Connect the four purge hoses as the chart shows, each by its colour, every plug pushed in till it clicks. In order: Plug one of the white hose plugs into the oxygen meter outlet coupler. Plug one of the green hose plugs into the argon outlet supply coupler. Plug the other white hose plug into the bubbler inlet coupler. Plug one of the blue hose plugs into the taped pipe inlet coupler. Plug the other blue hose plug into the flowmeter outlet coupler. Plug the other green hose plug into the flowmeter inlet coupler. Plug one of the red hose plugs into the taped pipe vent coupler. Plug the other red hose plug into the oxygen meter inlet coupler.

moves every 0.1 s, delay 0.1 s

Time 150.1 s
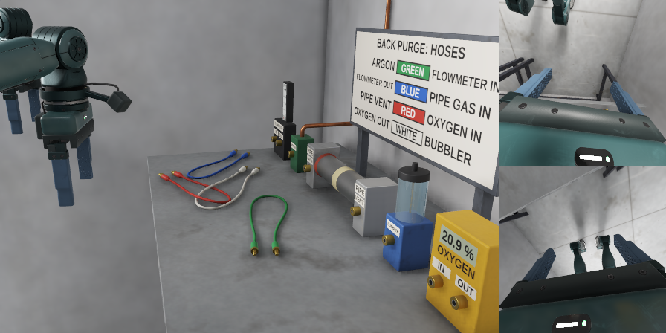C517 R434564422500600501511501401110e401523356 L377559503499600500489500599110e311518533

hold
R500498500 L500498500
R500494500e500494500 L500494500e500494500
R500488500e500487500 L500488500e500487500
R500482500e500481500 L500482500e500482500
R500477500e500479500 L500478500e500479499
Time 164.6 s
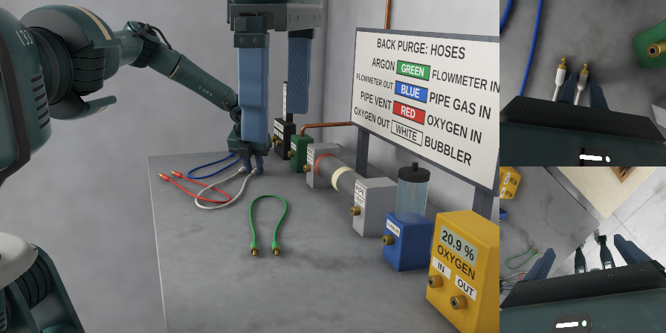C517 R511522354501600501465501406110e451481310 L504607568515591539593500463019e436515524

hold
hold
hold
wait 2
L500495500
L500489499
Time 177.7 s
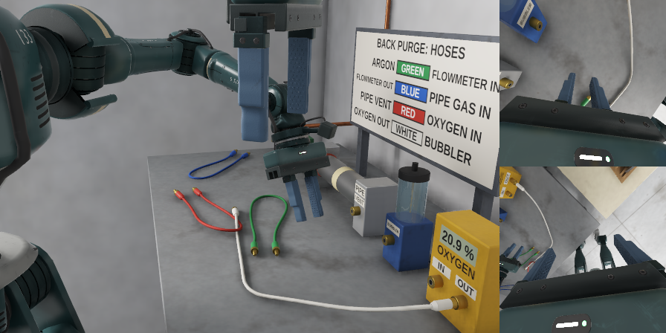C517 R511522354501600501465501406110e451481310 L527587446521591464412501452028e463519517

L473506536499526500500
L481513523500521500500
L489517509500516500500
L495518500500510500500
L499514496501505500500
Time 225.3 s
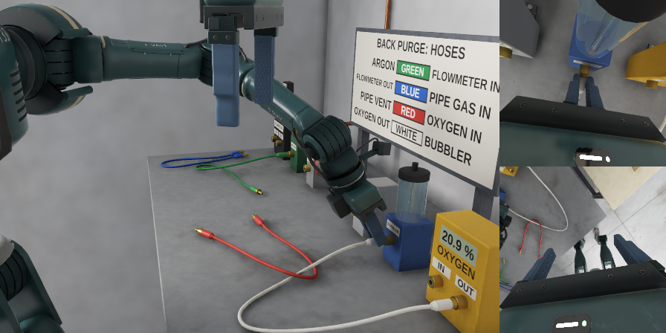C517 R503522368500600501473501404110e448480319 L559595438548587511523499403013e486521486

hold
hold
hold
hold
hold
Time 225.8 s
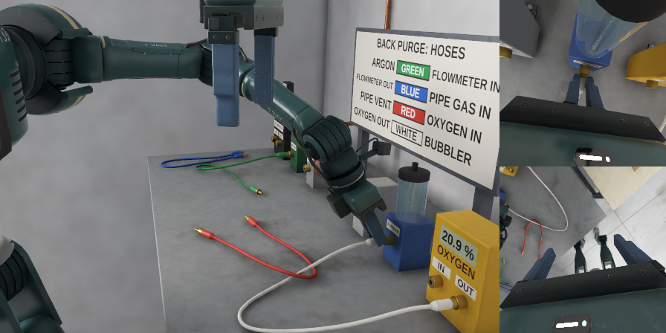C517 R503522368500600501473501404110e448480319 L559595438548587511523499403013e486521486

hold
hold
hold
hold
hold
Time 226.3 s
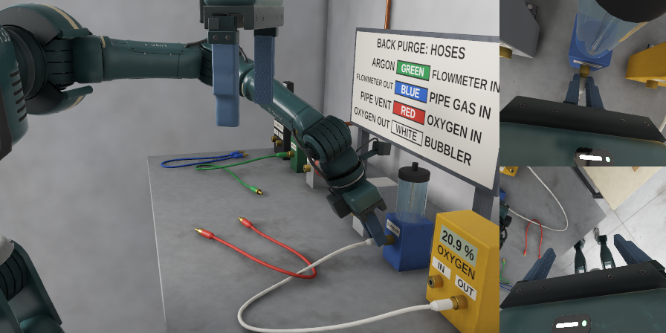C517 R503522368500600501473501404110e448480319 L559595438548587511523499403013e486521486

hold
hold
hold
hold
hold
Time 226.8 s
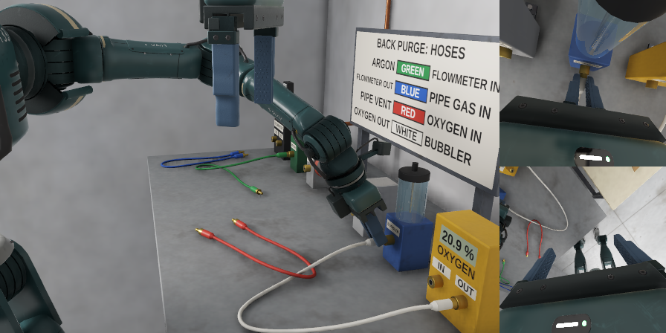C517 R503522368500600501473501404110e448480319 L559595438548587511523499403013e486521486

hold
hold
hold
hold
hold
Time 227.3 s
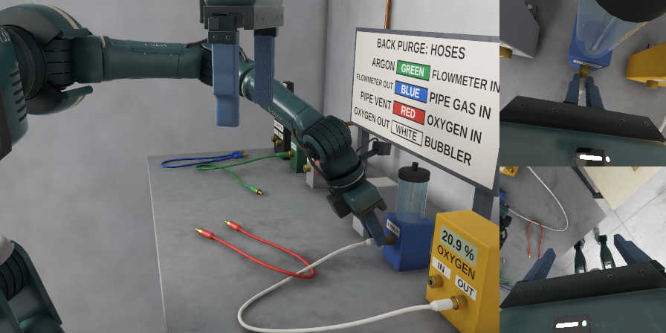C517 R503522368500600501473501404110e448480319 L559595438548587511523499403013e486521486

hold
hold
hold
hold
hold
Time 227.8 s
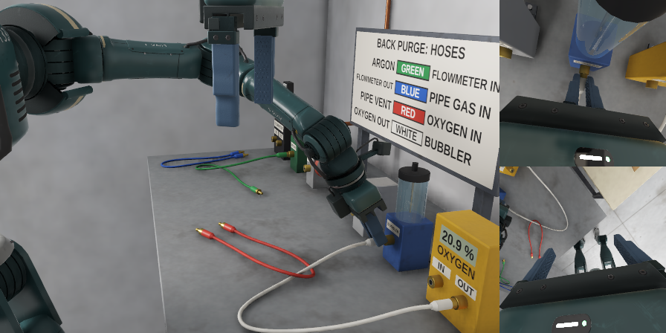C517 R503522368500600501473501404110e448480319 L559595438548587511523499403013e486521486

hold
hold
hold
hold
hold
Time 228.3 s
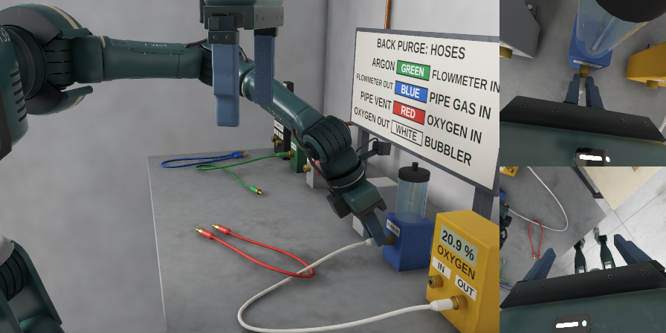C517 R503522368500600501473501404110e448480319 L559595438548587511523499403013e486521486

hold
hold
hold
hold
hold
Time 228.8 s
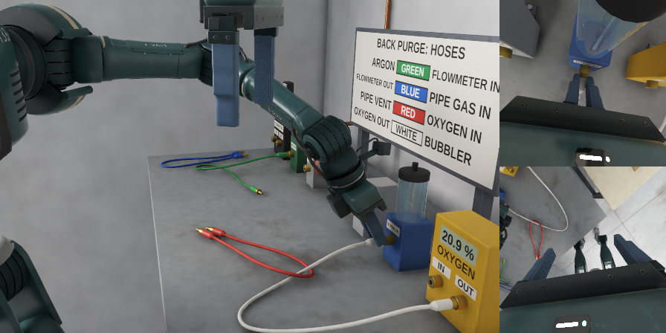C517 R503522368500600501473501404110e448480319 L559595438548587511523499403013e486521486

hold
hold
hold
L499499500
L501499500500500500515
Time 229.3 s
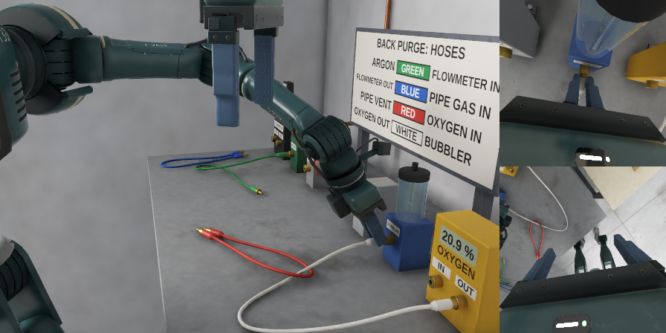C517 R503522368500600501473501404110e448480319 L559595438548587511523499403013e486521486

L502499501
hold
hold
L499499500
L498496499
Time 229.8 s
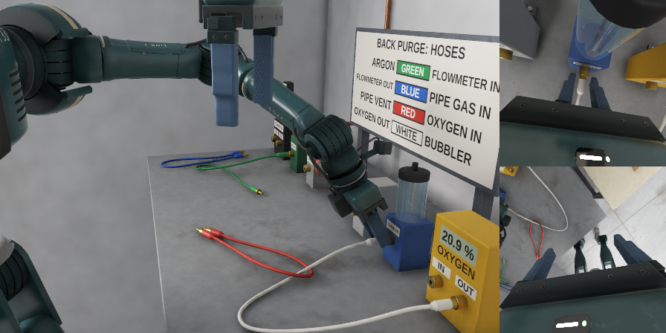C517 R503522368500600501473501404110e448480319 L560595438548587511523499403028e486521486

L495492499
L491485499
L486480502500498501500
L479482509500493501500
Re500500500 L474487519500488501500e491490518
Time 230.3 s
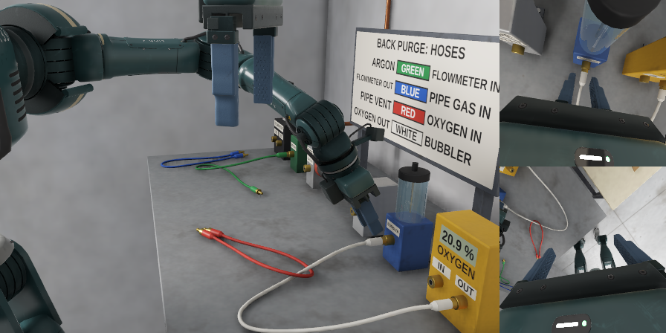C517 R503522368500600501473501404110e448480319 L555588439547587512525499403028e484518489

L468494530500482501500e488492521
L464499538500477501500
L462502541500475501500
L462502542500474501500
L461502542500474502500
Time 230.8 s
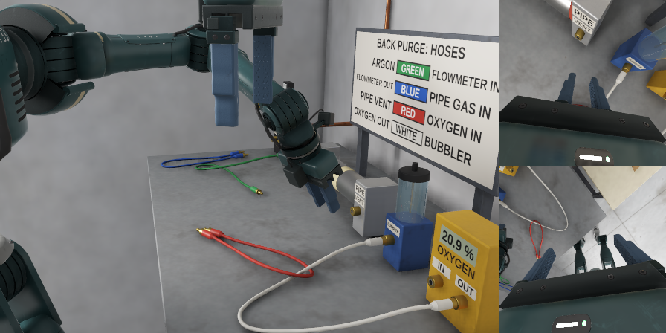C517 R503522368500600501473501404110e448481319 L536585456539588528559499419028e477515501

L461502542500475502500
L461502541500475501500
L461502541499474501500
L461502541499474501500
L461503541500475501500
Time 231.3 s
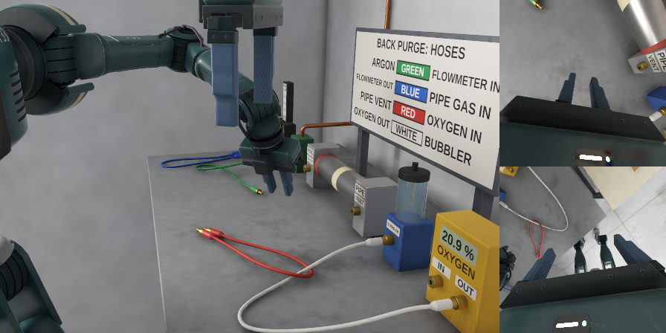C517 R503522368500600501473501404110e448481319 L516586478521589540589499455028e463517515

L460503540500475501500
L461501539499475501500
L461501539499475501500
L460502539499475501500
L460502539499475501500
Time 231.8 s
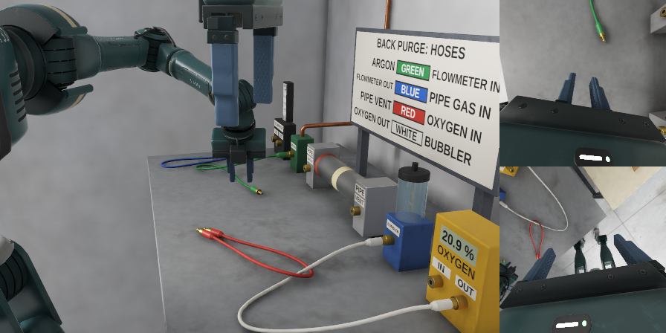C517 R503522368500600501473501404110e448481319 L494587499500590544600500500028e444518526

Re500500500 L462502538499475500500e457504512
L465504535500477500500e460506508
L469508530499480500500
L477514524500484501500
L486518517500488500500
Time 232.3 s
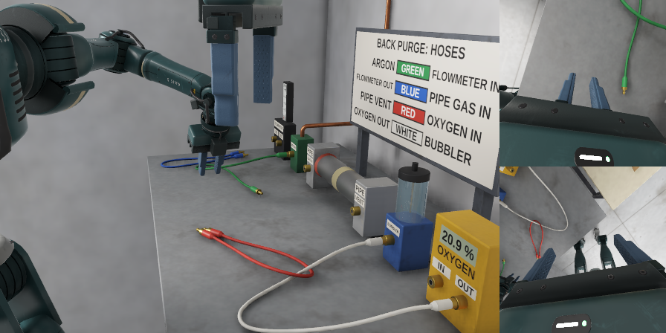C517 R503522368500600501473501404110e448481319 L475590518483591539591500541028e422520531

L493517510500493500500
L496513506500496500500
L498507503
L500502501
hold
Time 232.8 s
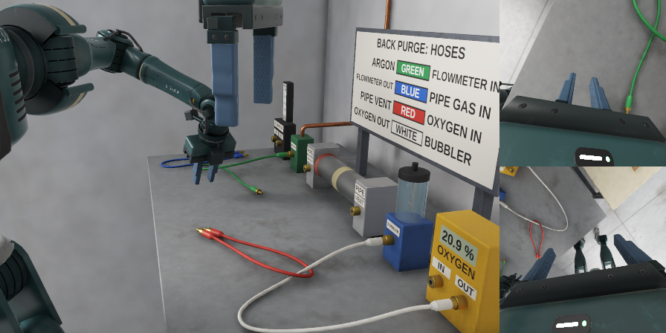C517 R503522368501600501473501404110e448481319 L472597522479591537587500550028e419519531

hold
L498497499
L496494499
L493488499
L490483499
L488482504
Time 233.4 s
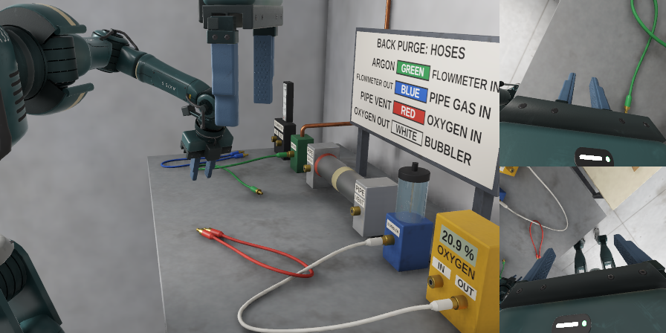C517 R503522368500600501473501404110e448481319 L470593522479591537587500550028e417519531

L487483511
L488487519e475502499
L491491524e480504498
L494495521
L496497515
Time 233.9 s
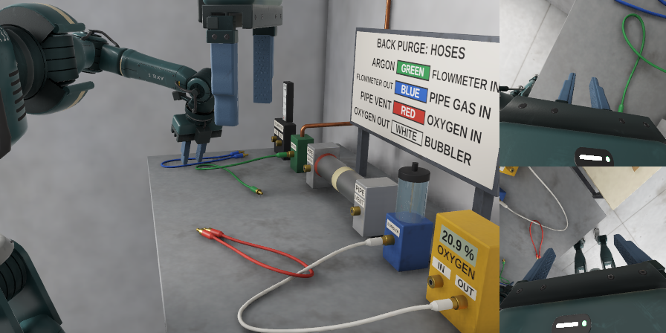C517 R503522368501600501473501404110e448480319 L464586530479591537587500550028e405520531

L498499508
hold
hold
hold
B501502499
B502506496
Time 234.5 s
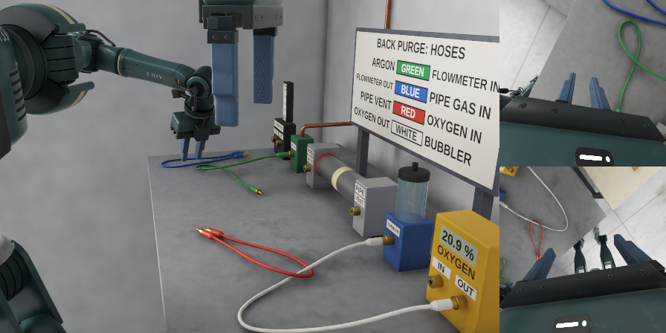C517 R503522368500600501473501404110e448480319 L463585533479591537587500550028e403520530

B503513491
B504519486
B506525483
B507529480
B508533477
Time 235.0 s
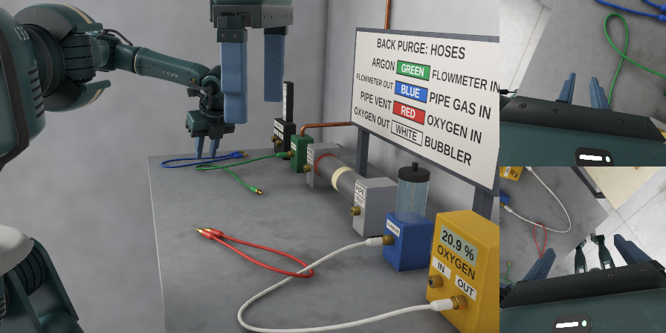C517 R506522371501600501468501405110e448480324 L474585537481590538589500546028e412520537

B509534476
B509534476
B508533477
B508530479
B507526482
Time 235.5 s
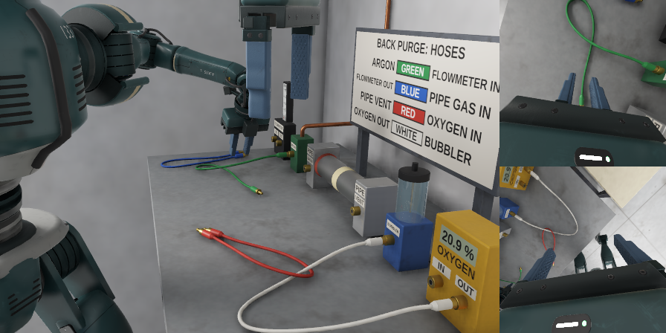C517 R513522377501600501460501408110e451480335 L495585545484590539593500538028e433520550

B505521485
B503515489
B502509494
hold
hold
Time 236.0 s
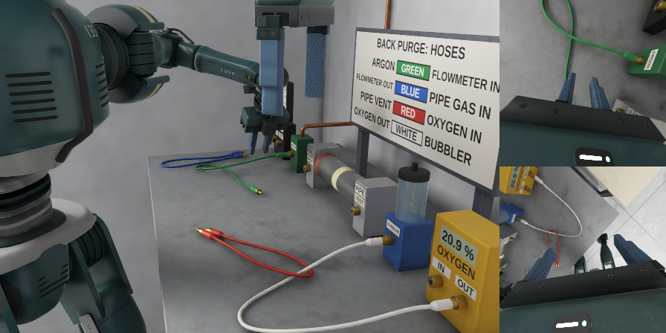C517 R516522379501600501456501410110e453480341 L506585548485591540594500534028e446520556

hold
hold
hold
L497500507500505500500
L493501517500511500500
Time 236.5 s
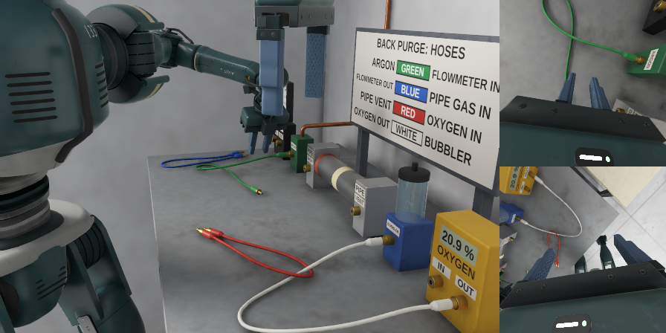C517 R516522379501600501456501410110e453480341 L506585548486591540594500533028e446520556

L488502530500520500500
L484502541500527500500
L482501547500532499500e445492491
L481502549500535499500
L480503549500535500500
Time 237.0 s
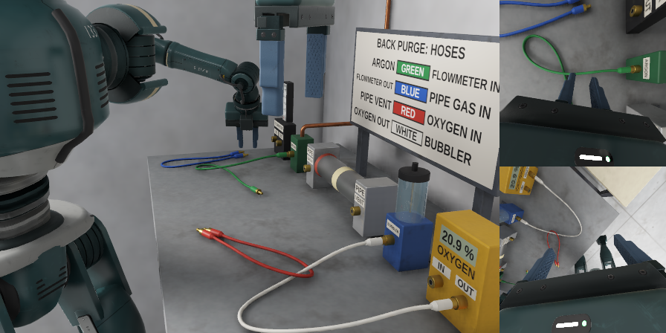C517 R516522379501600501456501410110e453481341 L498586568505591542599500489028e426516554

L480502548500535500500e467473486
L482501545500533499500e483464489
L483500541500530499500e495464492
L486501537501527499500e502476496
L488503534501525499500e500495499
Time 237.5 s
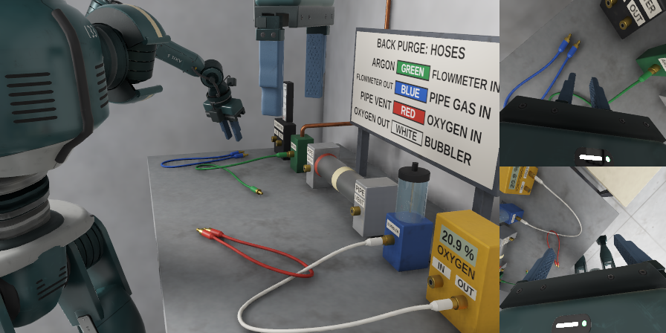C517 R516522379501600501456501410110e453481341 L487588591527591531576500435028e412502548

L489506531501524500500e496517502
L495513524500520500500e498527504
L502519516500516500500e506524506
L506519508500510500500e510516506
L505514503501505500500e507511504
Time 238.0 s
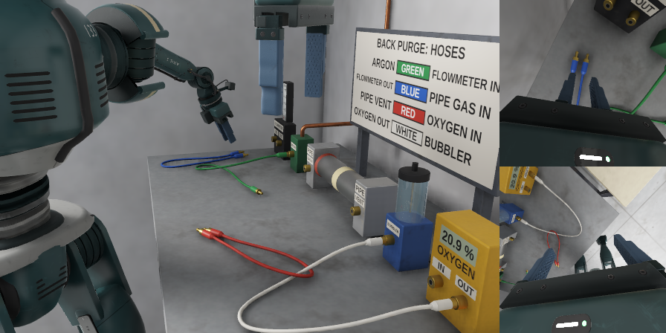C517 R516522379501600501456501410110e453480341 L485594604537591520548500412028e412509549

L503507501501502500500
L501502500500501500500
L500501500
hold
hold
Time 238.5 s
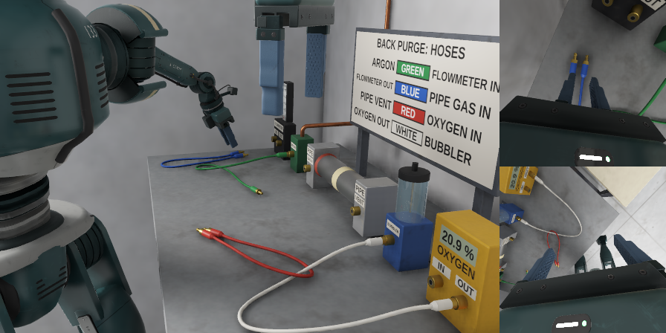C517 R516522379501600501456501410110e453480341 L486597605538591519545500411028e414512550

hold
L504503500
L507508500500499500500
L511513500500498500500
L512516500501498500500
L510516500501498500500
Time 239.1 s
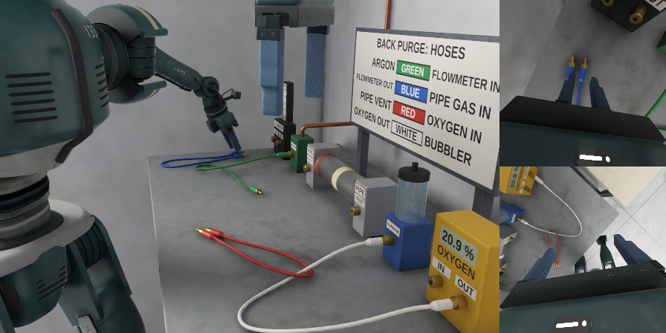C517 R516522379501600501456501410110e453480341 L489601605537591520547500412028e417513551

L505514501
L502510501
L501507500
L501504500
hold
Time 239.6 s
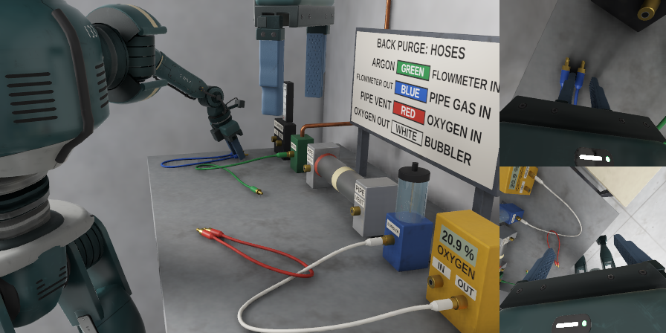C517 R516522379501600501456501410110e453480341 L492607605537590521548500412028e421516553

hold
L500500500500500501472
hold
L500500500500500500500
hold
hold
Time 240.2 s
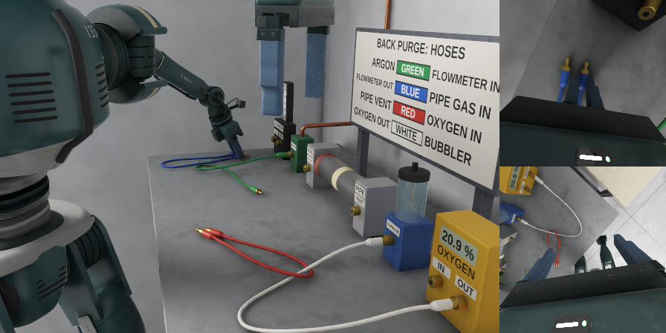C517 R516522379501600501456501410110e453481341 L492607605537591521548501412013e422516553

hold
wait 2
L500495501
L500489500
L500480498
L502474495
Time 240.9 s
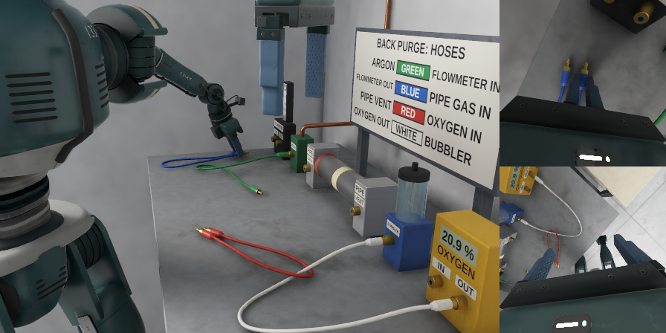C517 R516522379501600501456501410110e453480341 L492604605537591521548501412012e421515553

L506471486500502500500e492481496
L509472475
L512474465499503500500
L515477457499504500500
L517483453500504500500
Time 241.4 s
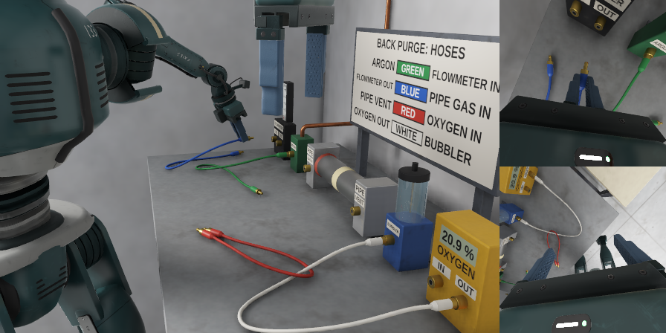C517 R516522379501600501456501410110e453480341 L496589593537591519545500411012e418502551

L518489450500504500500e508477496
L518495449500504500500e510485498
L518498448499504500500
L518500447499504500500
L517501448499504500500e513502504
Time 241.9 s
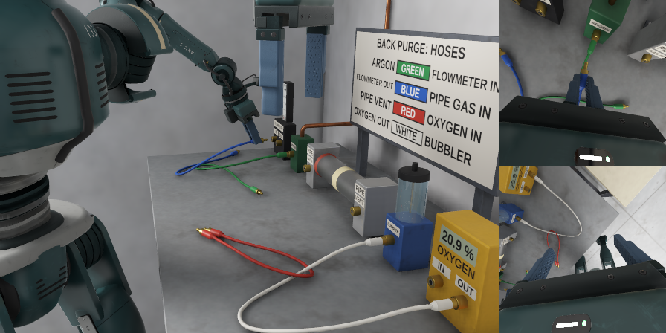C517 R516522379501600501456501410110e453480341 L505585565538591516538500408012e423490549

L518501448500504500500e514508506
L518502451500504500500e517513508
L518507460499504500500e522515508
L519512472499505500500e524515508
L519518487499505500500
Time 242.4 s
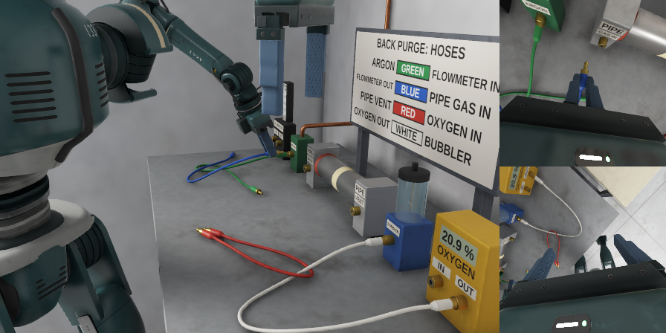C517 R516522379501600501456501410110e453480341 L515587541540591513531500405012e431494552

L519521498500505500500
L515518502500504500500
L510513502
L505506502500501500500
L502502501
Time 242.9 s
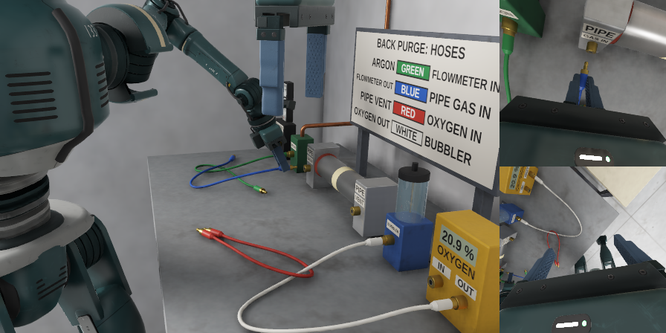C517 R516522379501600501456501410110e453480341 L523596540540591510524500403012e443500555

hold
hold
hold
hold
hold
